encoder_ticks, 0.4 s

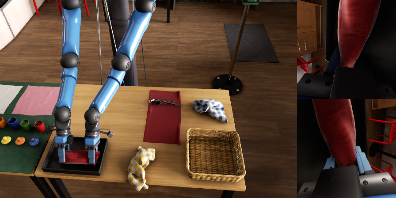R joints -10 52 30 -5 -48 -81, 814 -96 34, 56 3 -83, 82 5 56, 43. L joints -16 55 24 -15 -47 -64, 804 52 32, 56 3 -83, -83 -4 -56, 31. Torso joints 608. Base. Camera 1430 468 1156, -68 -13 -72, -16 99 -3
1929,2640,2390,1987,1501,1129,43,1866,2673,2322,1881,1511,1320,31,608,0,0,2048

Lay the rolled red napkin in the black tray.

1930,2654,2368,1987,1509,1129,61,1867,2704,2263,1875,1538,1329,49,608,0,0,2048
